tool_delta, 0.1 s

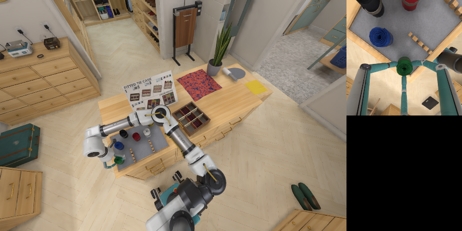R -380 852 165, 0 100 0, 60 0 -80, 46, tips 0 -28 198, 27 15 199, -25 14 198. Camera 923, 0 85 52, 100 0 0

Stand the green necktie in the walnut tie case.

R501500473500500500485t500509498i485493496m514494496
